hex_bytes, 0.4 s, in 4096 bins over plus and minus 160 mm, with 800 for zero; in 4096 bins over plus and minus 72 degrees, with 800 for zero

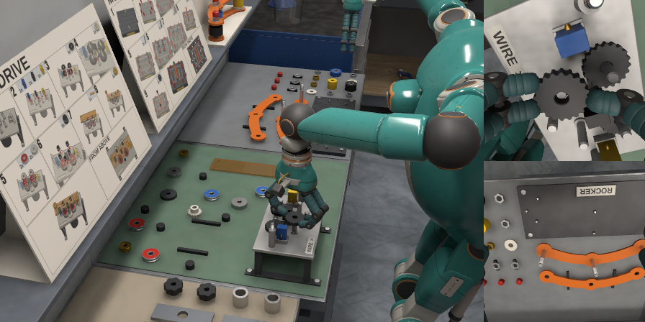R 313 666 1793, 0 100 0, -22 0 -98, 126, tips 0 -75 146, 12 74 147, -12 74 147. L 110 810 1105, 1 100 0, -81 0 59, 34, tips 0 25 129, 12 -26 130, -12 -26 130. Base. Camera 919, 0 52 86, 100 0 0

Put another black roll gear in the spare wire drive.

8008008008008008000008008008008008008008008008007FF7FF87A800800800DA4800800800800800800800800800800800800
